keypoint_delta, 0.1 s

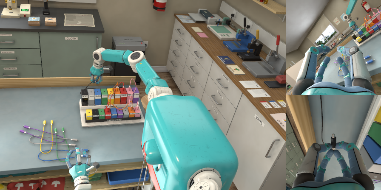R -190 1016 1588, -13 98 12, -48 4 -88, 10, tips 0 -14 123, 16 0 123, 0 10 120, -8 0 120. L -173 940 884, -30 -26 92, 95 0 31, 30, tips 0 22 123, 21 0 123, 0 -22 123, -22 0 123. Base. Camera 1123, 7 56 82, 99 -12 0

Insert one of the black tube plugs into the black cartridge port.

R464468476481496503488495523t500504498i494500497m500500500r500500500 L500500500496500498504500501t500500500i500500499m500500500r499500500 B500500500
